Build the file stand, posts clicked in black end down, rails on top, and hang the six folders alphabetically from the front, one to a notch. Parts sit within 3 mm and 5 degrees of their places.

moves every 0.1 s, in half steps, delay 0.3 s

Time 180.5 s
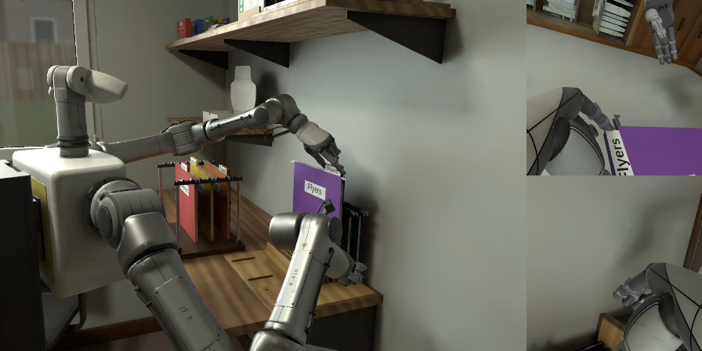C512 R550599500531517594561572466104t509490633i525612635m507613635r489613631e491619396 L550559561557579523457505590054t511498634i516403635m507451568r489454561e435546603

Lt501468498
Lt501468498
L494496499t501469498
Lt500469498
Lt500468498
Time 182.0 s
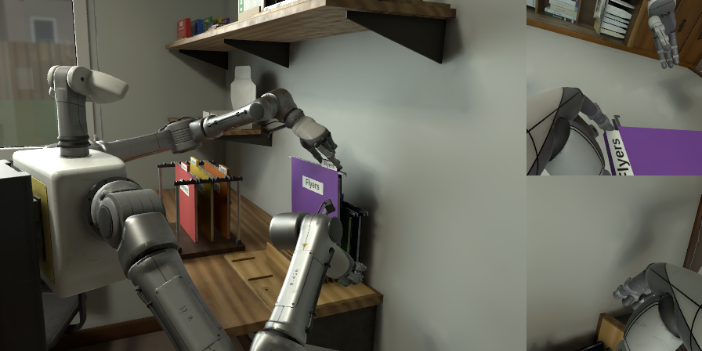C512 R550599501531517594561572466104t509490633i525612635m507613635r489613631e491619396 L544554560557579524456505590054t511498634i516403635m507451567r489454561e430543608

L412422495499494503500t500468498
L412422499501496504500t500469498e455448519
L413422504501496504500t500469498e454448517
L412422506500498507500t500469498e456452513
L413420511501498509500t500468498e454448510
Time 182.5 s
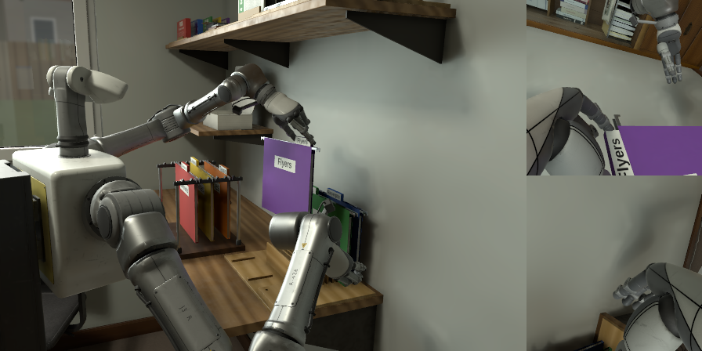C512 R550599500531517594561572467104t509490633i525612635m507613635r489613631e491619396 L523536559556579525451507587054t511498634i516403635m507451567r489454561e418533616

L413422518501500509500t499468498e454450507
L414422522501500512500t499469498e456454506
L417424530502502513500t499469498e456456503
L419428541502504513500t499468498e456460503
L418438551501504512500t499468498e451474509
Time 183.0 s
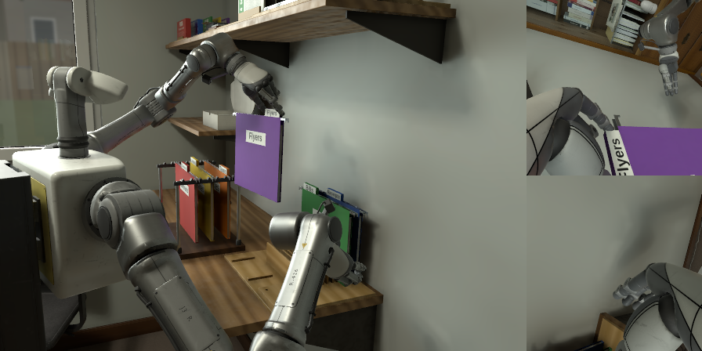C512 R550599500531517594561572467104t509490633i525612635m507613635r489613631e491619396 L501517562552581526450505586054t511498634i516403635m507451567r489454561e405520619

L417450564501504509500t499468498e446486517
L418464575502504506500t499469498e444502524
L421476583502504503500t499469498e437512528
L424488588500504500500t499468498e432520532
L428496590499502498500t499468498
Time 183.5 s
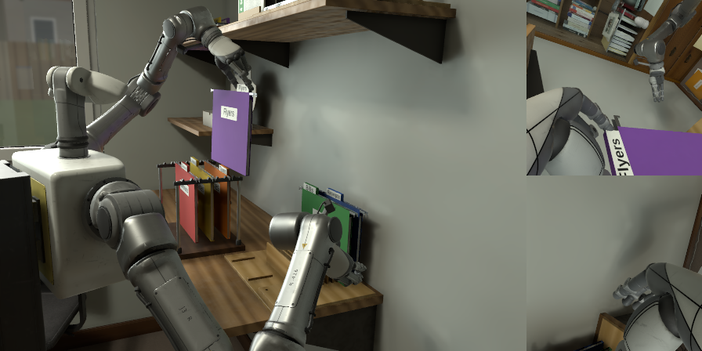C512 R550599500531517594561572467104t509490633i525612635m507613635r489613631e491619396 L480501575547585524452502588054t511498634i516403635m507451567r489454561e391515624

L430506593501502497500t499469498
L435512593501502494500t499469498
L436516594500502493500t499469498
L437518596500502493500t499468498
L439518592500502493500t499468498e432538515
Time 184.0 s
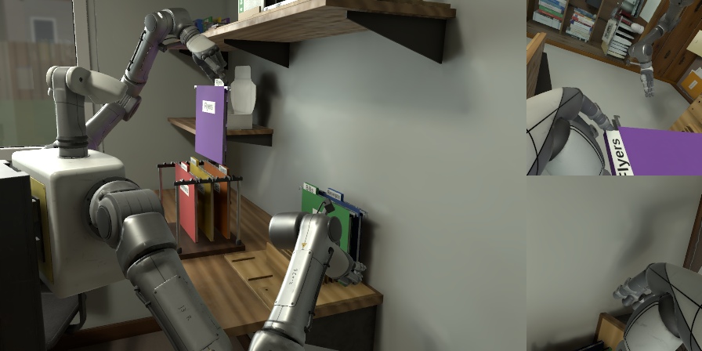C512 R550599501531517594561571466104t509490633i525612635m507613635r489613631e491619396 L462501599550584522454505589054t511498634i516403635m507451567r489454561e372524632

L445518586500502493500t499469498e439534510
L451514574501500494500t499469498e453524505
L460512561501500497500t499469498e462518501
L468508546501500497500t499468498e474514501
L476504533t498468498
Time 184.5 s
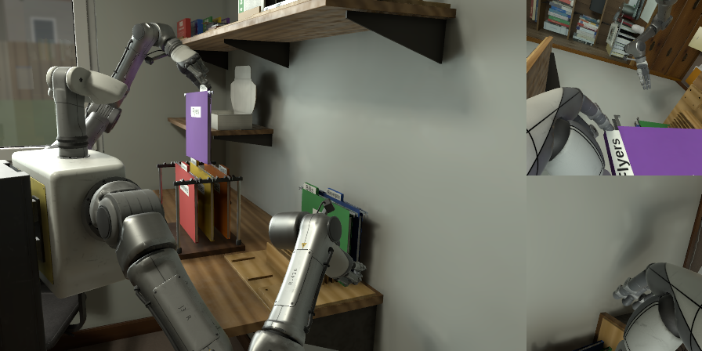C512 R549599501531517594561571466104t509490633i525612635m507613635r489613631e491619396 L447506623558580519457510589054t511498634i516403635m507451567r489454561e354534636

L485502517503500501500t498468498
L492498506t498469498
L497496499503500501500t498469498
L498496497t498468498
Lt498468498
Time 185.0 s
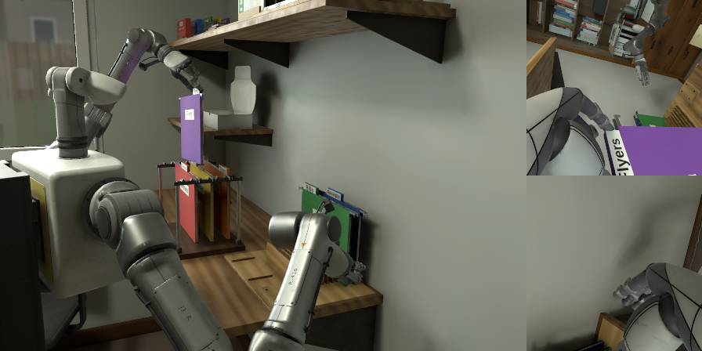C512 R550599501531518593561571466104t509490633i525612635m507613635r489613631e491619396 L441509633560578518457512590054t511498634i517403635m507451567r489454561e350536637

Lt498468498
Lt498469498
L498496497t498469498
L499496496t498468498
Lt498468498
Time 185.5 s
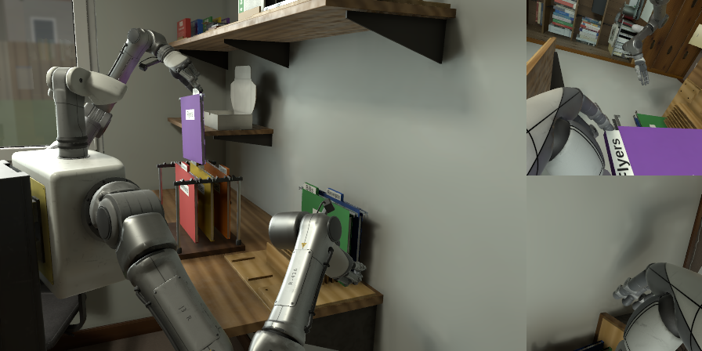C512 R550599501531518593561571466104t509490633i525612635m507613635r489613631e491619396 L441508633560578518457512590054t511498634i517403635m507451567r489454561e350536637

L498498497t498469498
Lt498469498
L496498498t498469498
L497508495t498468498
L495522493503498501500t498468498
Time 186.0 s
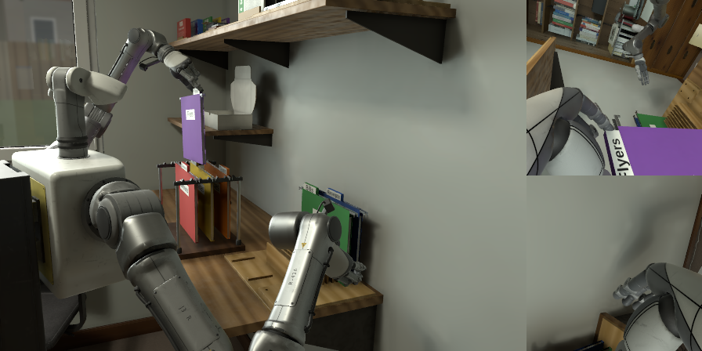C512 R550599501531518593561571466104t509490633i525612635m507613635r489613631e491619396 L441509633559578518457512590054t511498634i517403635m507451567r489454561e350537637

L495532496t498468497
L496534501t498469497
L493526507t498469497
L490512514t498469498
L490504514t498469498
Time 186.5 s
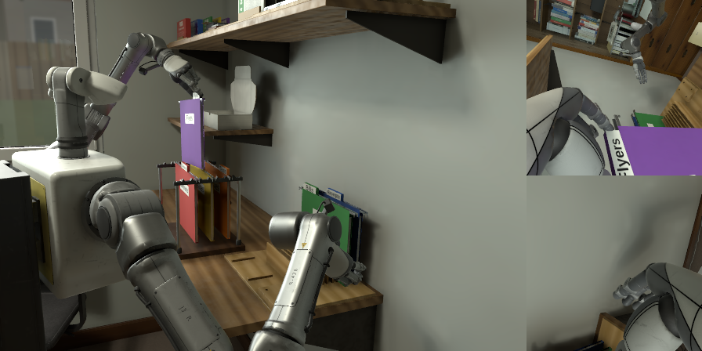C512 R550599501531517594561571466104t509490633i525612635m507613635r489613631e491619396 L441514632559578519456511589054t511498634i517403635m507451567r489454561e346540637

L491506511t498468498
L493516507t498468498
L496526501t497469498i503531498
L498538494t497470498
L500550490t497470498e474518498
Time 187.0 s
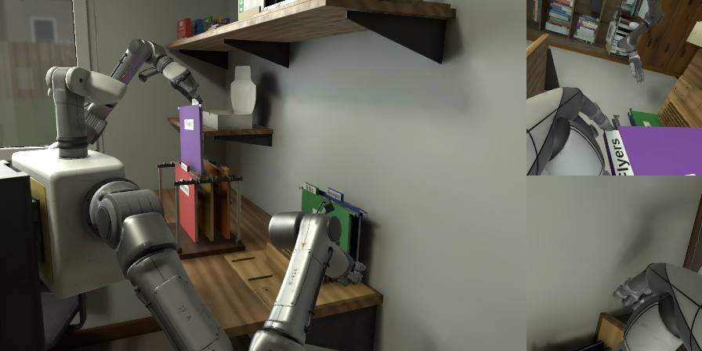C512 R550599501531517594561571466104t509490633i525612635m507613635r489613631e491619396 L439518636560578519456512589054t511497634i516403635m507451567r489454561e343543637

L503564483505500504500t497470497e472524498
L506578477508500504500t497470497e472530498
L508588473509500503500t497470497e474534498
L508592476509500503500t497470497e471534496
L504594481508500504500t497470497e472530495
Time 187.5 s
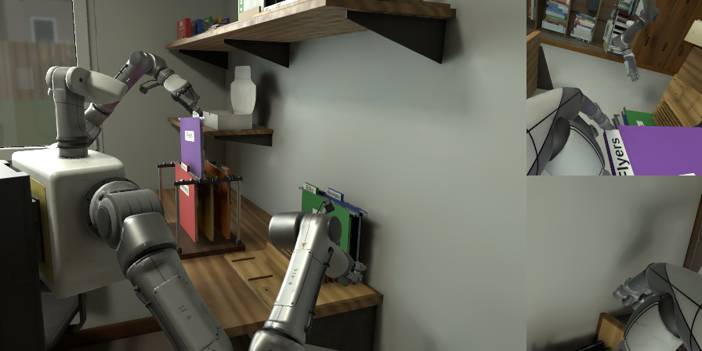C512 R550599501531517594561571466104t509490633i525612635m507613635r489613631e491619396 L440532634559579519456511589054t511497634i517402635m507451567r489454561e336549637

L502594484508500504500t497470497e471528493
L501592487507500503500t497470497
L500588490507500503500t497470498
L498574494t497469498
L498556497t497469498
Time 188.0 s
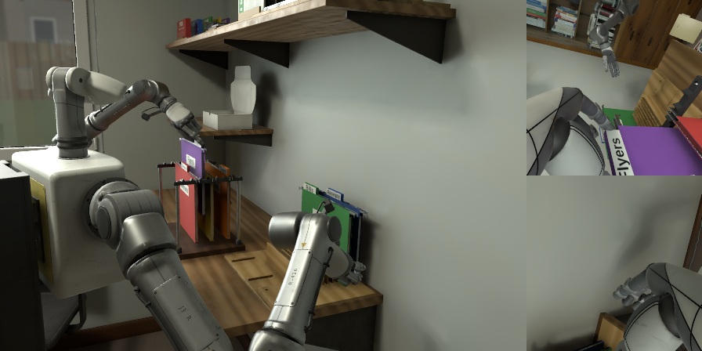C512 R550599501531518594561571466104t509490633i525612635m507613635r489613631e491620396 L443558629557579524456504589054t511497634i517403636m507451567r489454561e328558635

L496538498t497469498
L496526498t497469497
L496518498t497469497
L498516497t497469497
Lt497469498
